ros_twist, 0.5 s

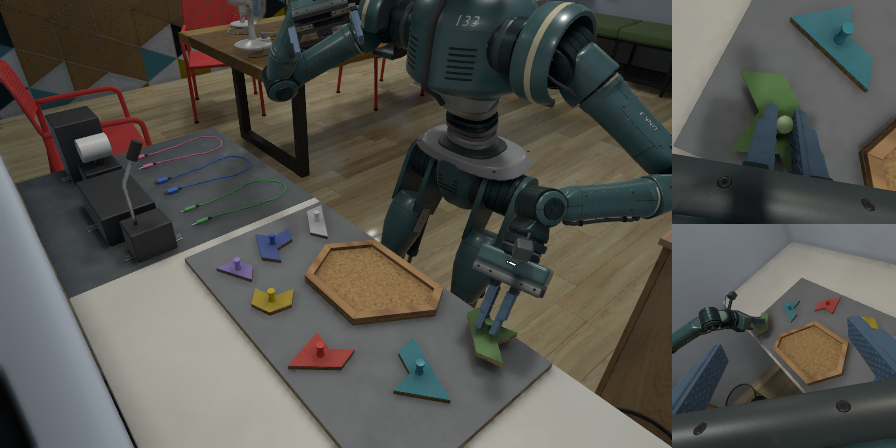R 355 -79 409, 44 80 -41, 81 -55 -20, 110. L 414 388 65, 60 11 -80, 17 -99 0, 13. Base. Camera 953 653 653, -52 -63 -57, -76 65 -2

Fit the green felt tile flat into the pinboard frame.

right_twist: {linear: {x: 0.000, y: 0.000, z: 0.000}, angular: {x: 0.00, y: 0.00, z: 0.00}}
right_gripper: {position: 0.110}
left_twist: {linear: {x: 0.006, y: -0.125, z: 0.043}, angular: {x: 0.00, y: 0.01, z: -0.54}}
left_gripper: {position: 0.000}
cmd_vel: {linear: {x: 0.000, y: 0.000}, angular: {z: 0.000}}
